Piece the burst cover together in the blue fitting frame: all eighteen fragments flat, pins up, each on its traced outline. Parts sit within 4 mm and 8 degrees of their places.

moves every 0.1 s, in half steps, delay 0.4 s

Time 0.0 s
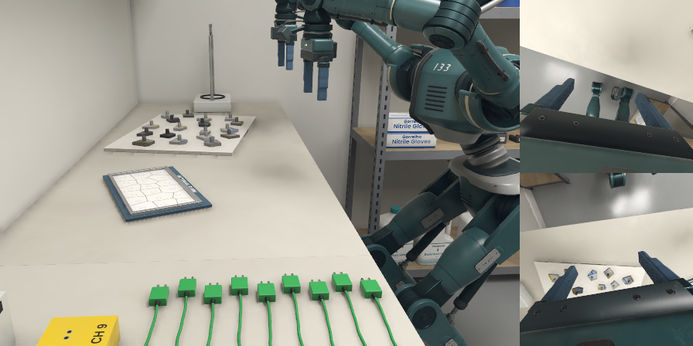C518 R518536630501600500517500402110e575495677 L531541529500600500484500599110e588499481

hold
B501499503
B504498513
B508496525
B512494538
B515492549
B518490558
B520489565
B522488571
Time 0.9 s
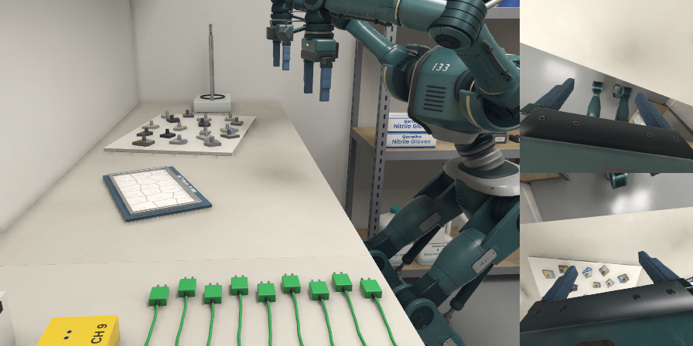C518 R514536624501600500523500403110e570495675 L532541524500600500479500598110e590499480

B524488575
B524488576
B524488576
B523489573
B521490568
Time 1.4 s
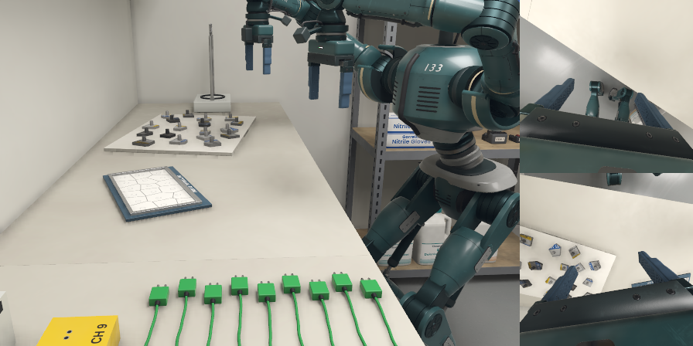C518 R495536595501600500545500411110e539495659 L536541502500600500456500590110e603499474

B519490562
B516491553
B513493542
B509495530
B506497518
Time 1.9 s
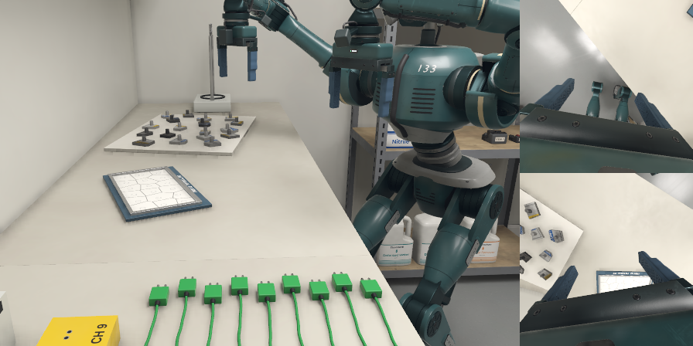C518 R483536557501600501568500426110e508495630 L548541478500600500433500575110e621499470

hold
hold
hold
hold
hold
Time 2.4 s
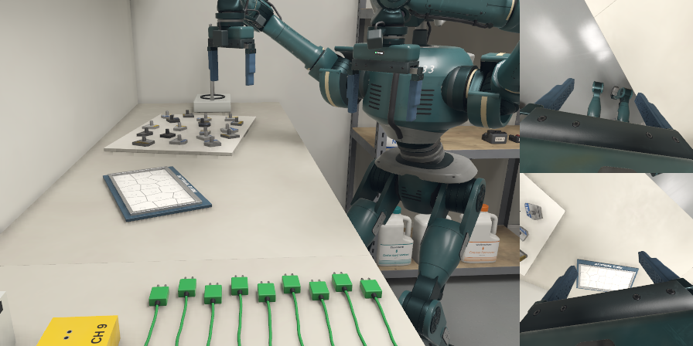C518 R481536539501600501576500435110e495495612 L556541469500600500425500566110e630499470

R497508514500504500460
R490518531500508500460
R483528551500512500460
R481536567500516500460
R477542585500520500460e484556581
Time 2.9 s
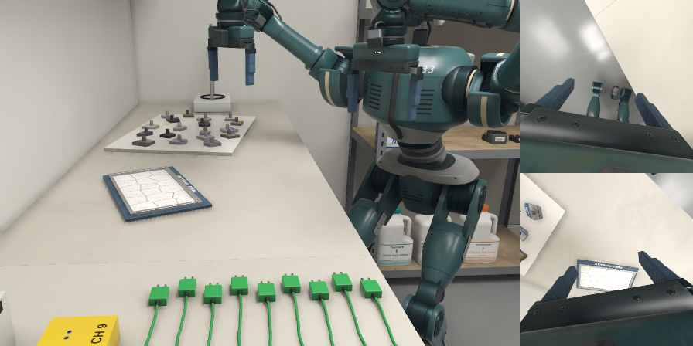C518 R481536540501600500576500435109e495495612 L555541470500600500425500566110e630499470

R473544599500522500460
R472546604500524498460
R474544605500524498464e502588585
R474544605502524500500
R472546606502524500500
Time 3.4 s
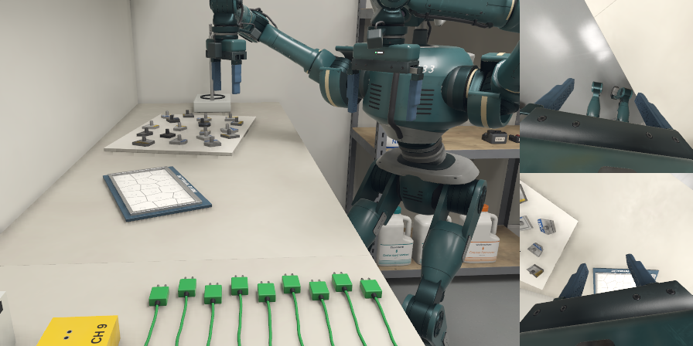C518 R476545558500600500565500424064e492503627 L555541469500600500425500566110e630499470

R472544606502524500500
R472542598500524500500
R479532569500516500500
R486518540502510500500e514522518 Le500502500
R491510527504506501500
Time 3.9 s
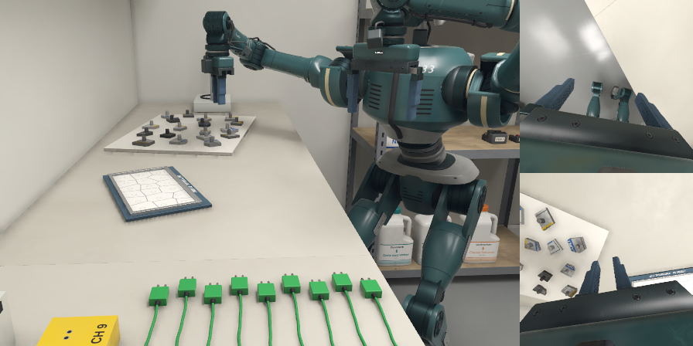C518 R469556583500600500549500413024e493527650 L555541470500600500425500566110e630499469

R491514527502506499500
R489514526500506500500
R490512524500506500500
R492512525500506500500
R492512525500506500500
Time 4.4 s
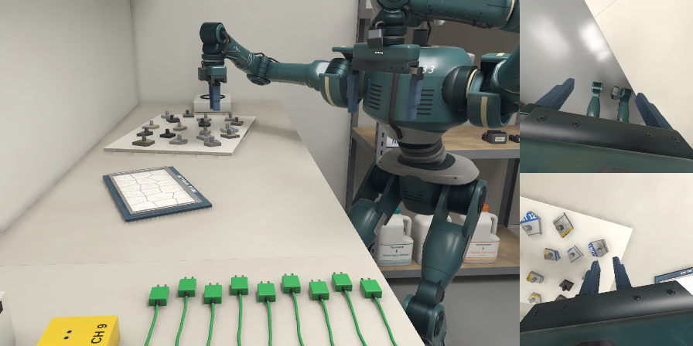C518 R464564601500600500535500406024e499541659 L556541469500600500425500566110e630499469

R484524541500512500500
R473538559500516500500
R473540559500516500500e530512528
R478532548502514500500e522500520
R486520530502508500500e514500512
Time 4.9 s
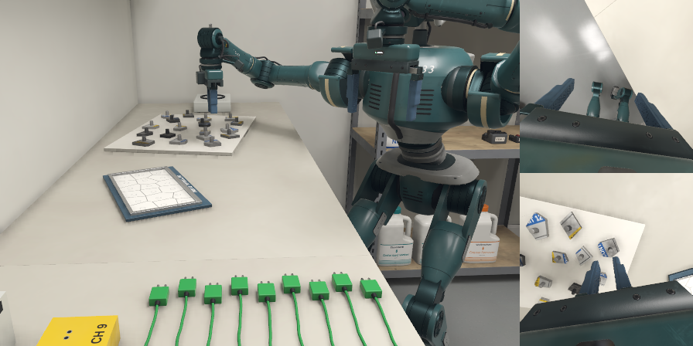C518 R462568608500600500529500404024e502544662 L555541470500600500425500566110e630499469

R490514516500504500500e508496508
hold
R500502502
hold
hold
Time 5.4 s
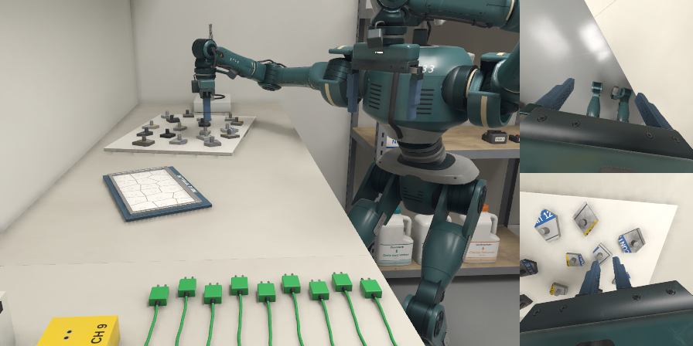C518 R456576621500600500518500402024e508547667 L555541470500600500425500566110e630499469

R496516507
R492530515500502502500
R492530515
R496522507
R499520504
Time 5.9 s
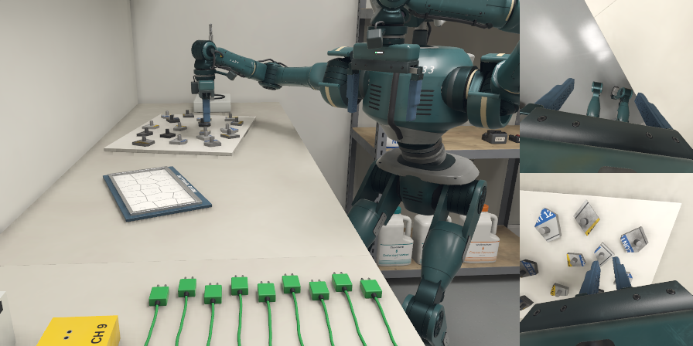C518 R455577621500600500518500402024e508546668 L555541470500600500425500566110e630499470

R500520502
R500524500
R500526498
R500522500
R500516500
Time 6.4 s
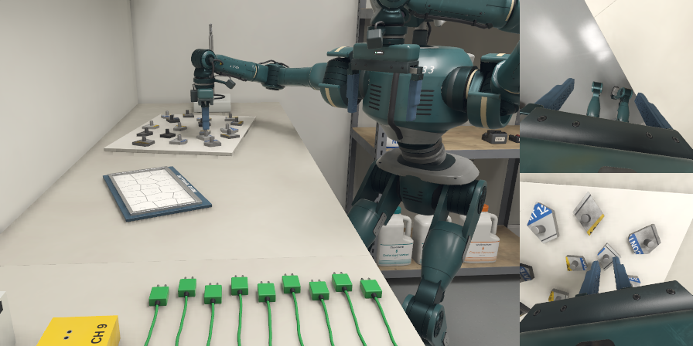C518 R454584624500600500517500401024e511547670 L555541470500600500425500566110e630499470

hold
hold
R500500500500500500476
hold
hold
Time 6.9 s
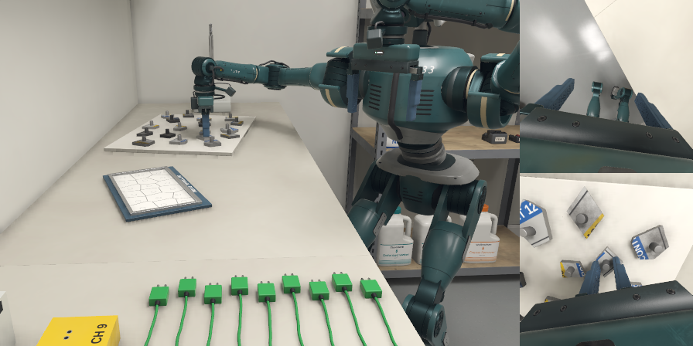C518 R454589624500600500517500401024e512547671 L555541470500600500425500566110e630499470

hold
hold
hold
R500488500
R500476500
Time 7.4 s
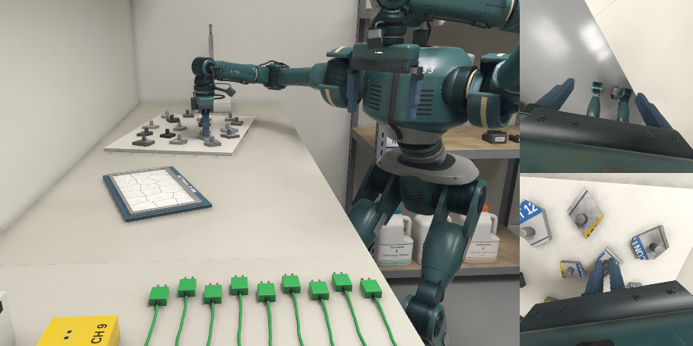C518 R454589624500600500517500401011e512547671 L555541470500600500425500566110e630499470

R500466500e493502494
R499464498e490504491
R496470491500508500500
R496480483500520500500
R493482471500534500500
R489478460500544500500
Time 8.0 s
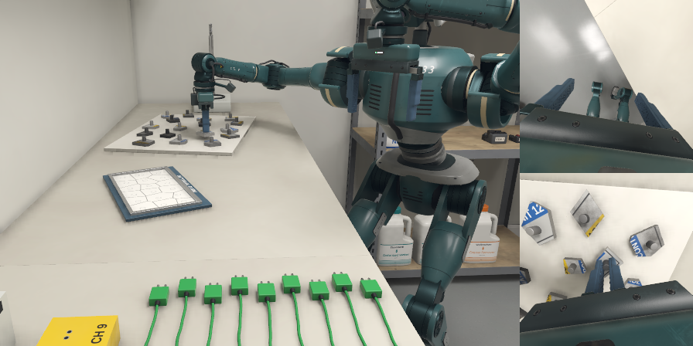C518 R454585624500600500517500401011e511547670 L555541470500600500425500566110e630499470

R488478450500556500500
R487484443500564500500
R486492441500566500500
R484496440500566500500
R485500443500568502500
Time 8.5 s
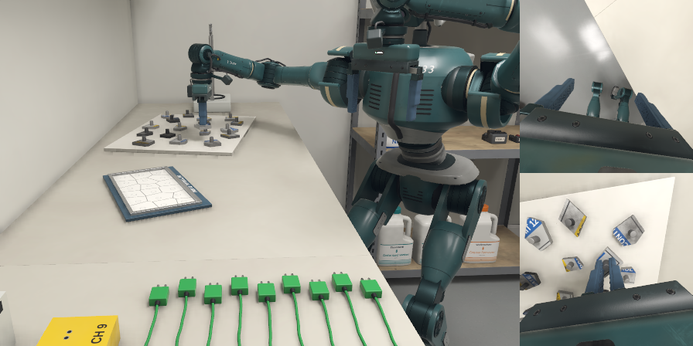C518 R453578618500600500493500400011e506545666 L555541470500600500425500566110e630499469

R486500441498568501500
R486500441498568500500
R484498440500568500500
R486500441500568500500e474480454
R486500441500566502500e476478455
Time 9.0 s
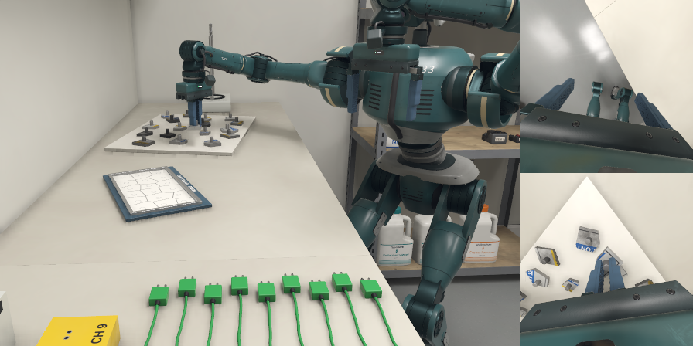C518 R449576602500600501437500422011e497539656 L555541470500600500425500566110e630499469

R485498443500566502500e479476453
R486498441500568500500e481480452
R486498441500568500500
R486500441500566502500
R486500441498568501500
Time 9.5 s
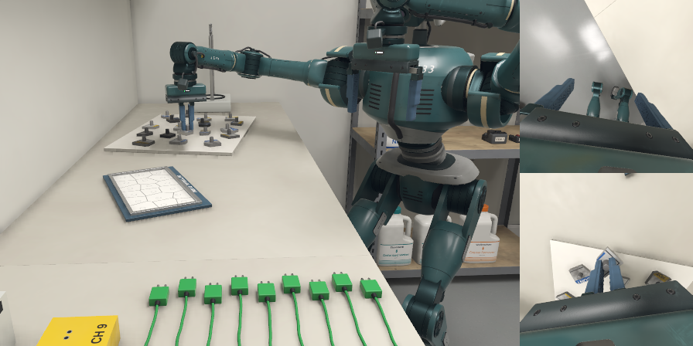C518 R445576586500600501403500475011e489534644 L555541470500600500425500566110e630499469

R486500441498568500500
R486500439500568500500
R486500441500566500500
R486500441500568502500
R486502441500566502500
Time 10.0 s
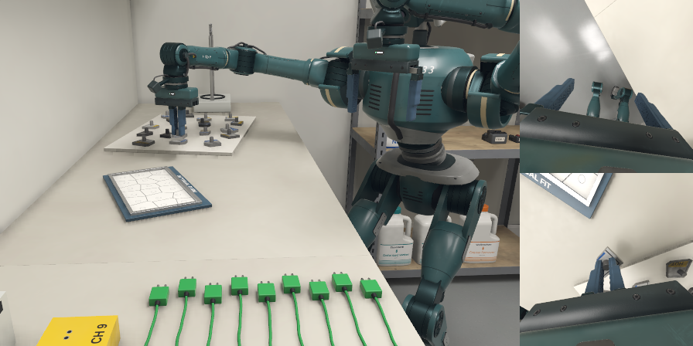C518 R441576570500600500407500537011e484530630 L555541470500600500425500566110e630499470

R486506439500566500500
R486510441500566500500
R487514445500562502500
R487514452498554501500
R491512463498544500500
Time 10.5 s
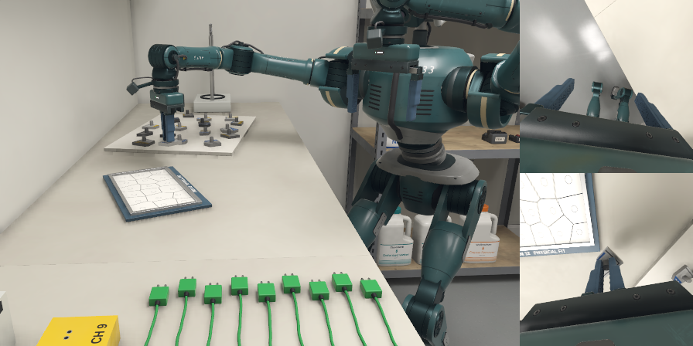C518 R438577555500600500442500582011e482528613 L555541470500600500425500566110e630499470

R493510471500534500500
R494508482500522502500
R497504489500510502500
R499502496500504500500
R500500500
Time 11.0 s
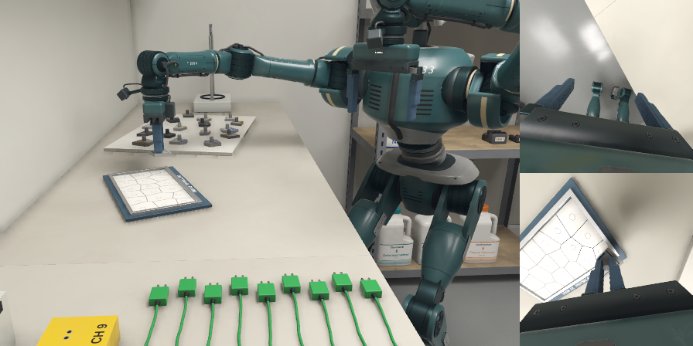C518 R434580539501600500498500600011e482529596 L555541470500600500425500566110e630499470

hold
hold
R500514500
R500526500502500499500
R500530502
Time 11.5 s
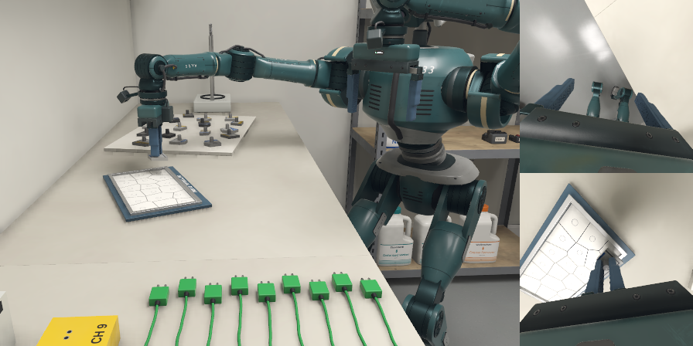C518 R433581536500600500509500600011e483529592 L555541470500600500425500566110e630500470

R500522500
R500512500
hold
hold
R500500500
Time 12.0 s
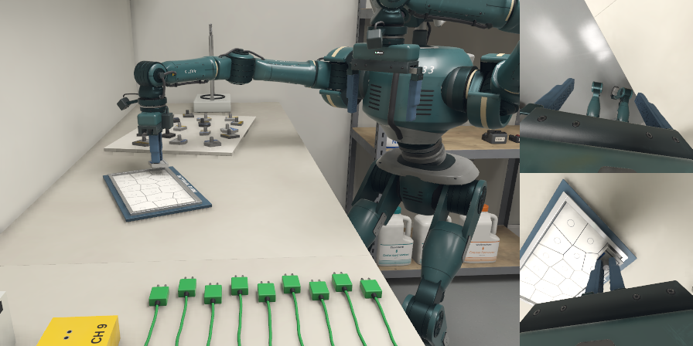C518 R433586537501600501509499600011e483531592 L555541469500600500425500566110e630500470

R500502500498500500500
R500504500
R500506500
R500508500
R500510500
R500510500
R500510500
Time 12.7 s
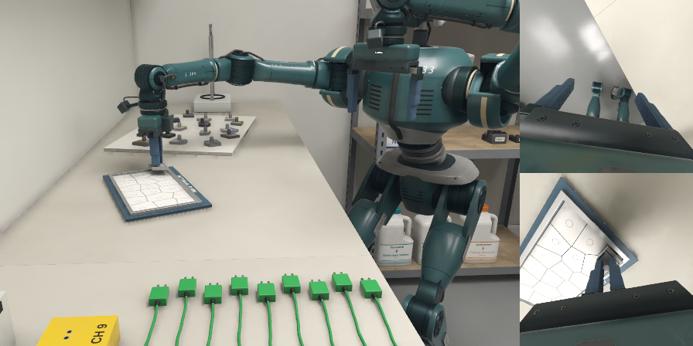C518 R433588537501600500509500600011e483532592 L555541470500600500425500566110e630500470

R500510500
R500508500
R500508500
R500500500
hold
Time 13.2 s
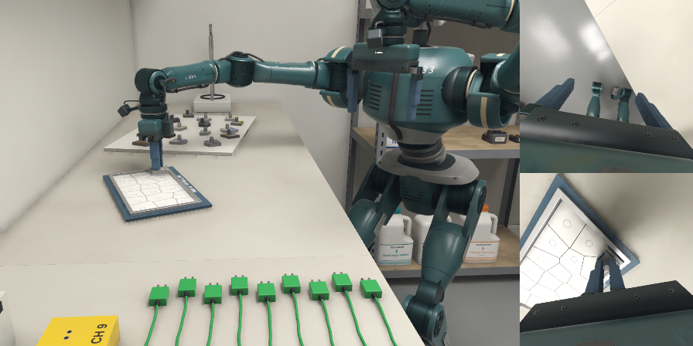C518 R433590536501600500509500600011e483533593 L555541470500600500425500566110e630500470

hold
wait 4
R501500502
R501500504
R501500504
hold
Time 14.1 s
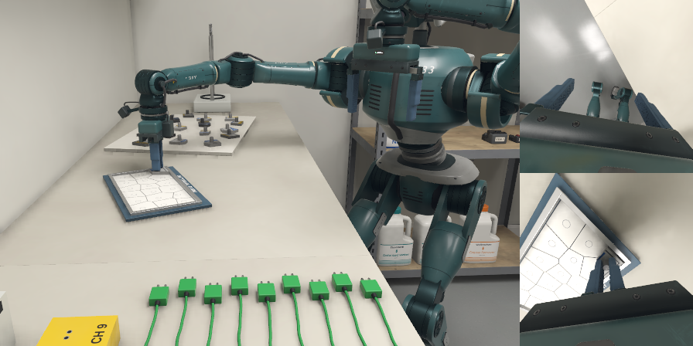C518 R433591536501600500509500600011e482534593 L555541470500600500425500566110e630500470

hold
R500500500502500499513
hold
R500500500500500500500
hold
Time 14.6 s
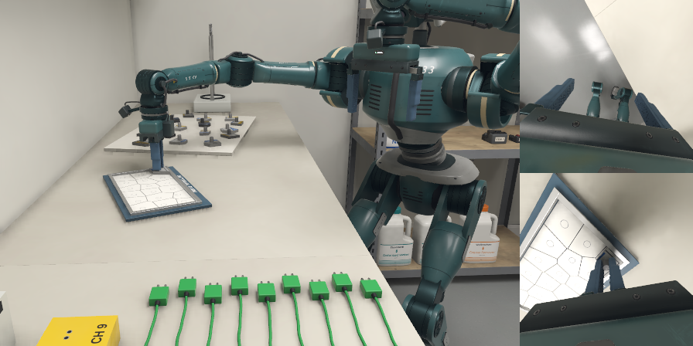C518 R433591537501600500509500600011e482534594 L555541470500600500425500566110e630500470

R500500500
hold
hold
R500490500
R500480500
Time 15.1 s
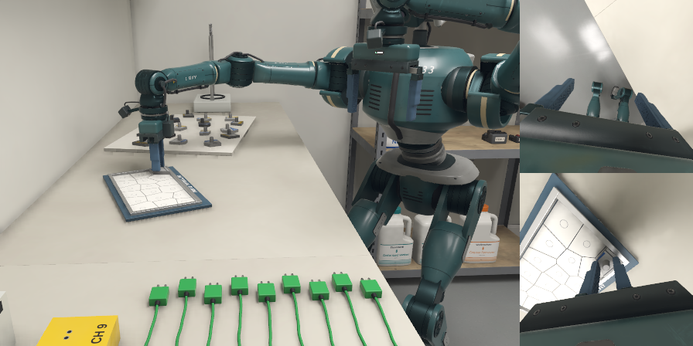C518 R433591537502600500509499600024e482534593 L555541470500600500425500566110e630500470

R500472500
R501470502
R504466517500496502500
R507466537500492502500
R512468561501486504500
R517472582500480506500
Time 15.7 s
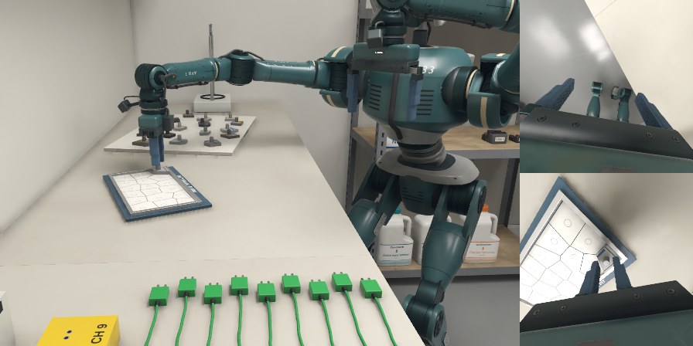C518 R433586537502600500509499600024e483532593 L555541470500600500425500566110e630500470

R521482604500476506500
R526494618500474506500
R527500622500472508500
R527502624498472508500
R525502622498472508500
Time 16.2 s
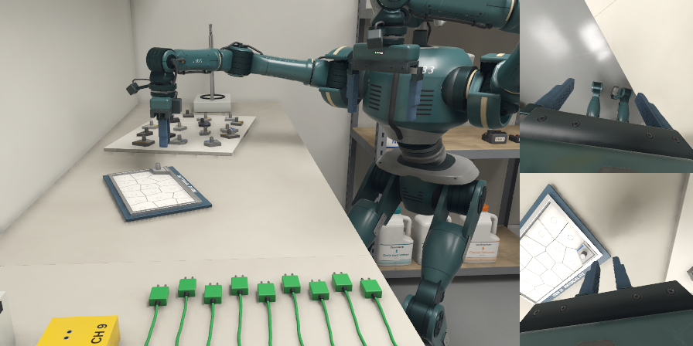C518 R436578552497600500497500600024e481528610 L555541469500600500425500566110e630500470

R526500620498472508500
R527500622498472508500
R525500622498472508500
R525500622497472505500e576552577
R526500620497472505500
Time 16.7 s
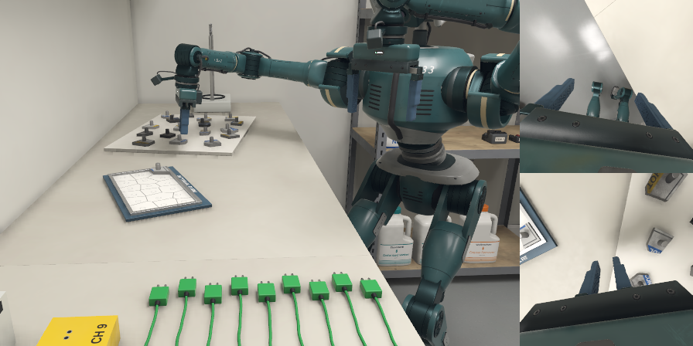C518 R443577582489599497474500596024e490535645 L555541470500600500425500566110e630500470

R526502618496472507500
R527502622496472507500
R527502622494472507500
R527500622494472507500e585506540
R528500620494472507500e580492534
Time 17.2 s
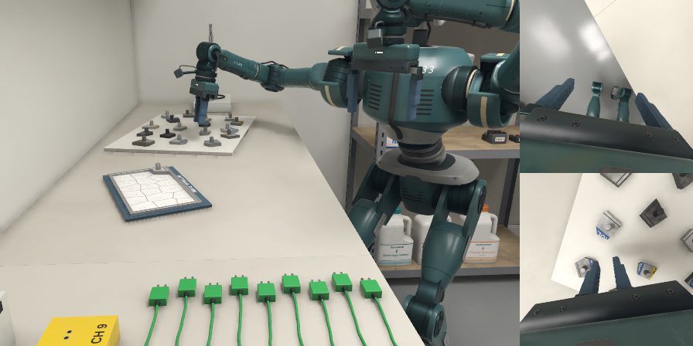C518 R451577619483598489447500585024e510548669 L555541470500600500425500566110e630499470

R528500620494472507500e570488526
R528500618495472505500e555490518
R528500620495472505500e543498511
R528500618494472507500e533482510
R528502618492472506500e525472508
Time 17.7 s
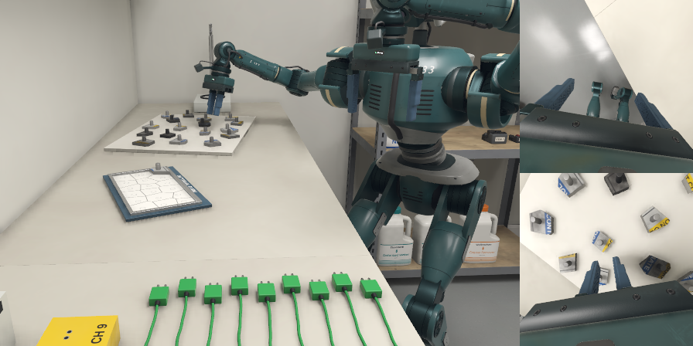C518 R458577652480596479427500568024e534554681 L556541469500600500425500566110e630500470

R528504610495474505500
R523510598495476503500e496470501
R518512577496482501500e488472499
R513510557498486501500
R507508537500490502500
